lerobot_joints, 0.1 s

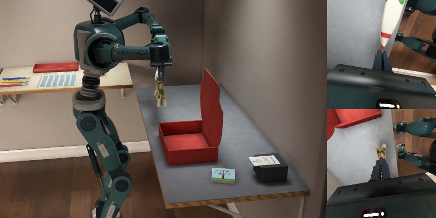R joints 98 40 -94 126 -84 87 -5, 341 -114 267, 0 0 -100, -100 -1 0, 4. L joints 104 39 -100 124 98 -83 -7, 349 115 267, 0 -1 -100, -100 1 0, 3. Torso joints 455. Base. Camera 61 -2312 996, 12 92 -38, 99 -13 -1
{"right_j1.pos": 98.2, "right_j2.pos": 39.9, "right_j3.pos": -93.7, "right_j4.pos": 125.7, "right_j5.pos": -83.8, "right_j6.pos": 87.4, "right_j7.pos": -4.8, "right_grip.pos": 4, "left_j1.pos": 103.7, "left_j2.pos": 39.3, "left_j3.pos": -99.8, "left_j4.pos": 124.2, "left_j5.pos": 98.4, "left_j6.pos": -83.0, "left_j7.pos": -7.0, "left_grip.pos": 3, "t1.pos": 455.4, "forward.pos": 0.0, "left.pos": 0.0, "turn_left.pos": 0.0}

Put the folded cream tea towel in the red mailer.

{"right_j1.pos": 98.2, "right_j2.pos": 40.0, "right_j3.pos": -93.7, "right_j4.pos": 125.8, "right_j5.pos": -83.8, "right_j6.pos": 87.4, "right_j7.pos": -4.9, "right_grip.pos": 5, "left_j1.pos": 103.8, "left_j2.pos": 39.2, "left_j3.pos": -99.7, "left_j4.pos": 124.2, "left_j5.pos": 98.5, "left_j6.pos": -83.0, "left_j7.pos": -6.9, "left_grip.pos": 5, "t1.pos": 455.4, "forward.pos": -2.9, "left.pos": -32.7, "turn_left.pos": 0.0}
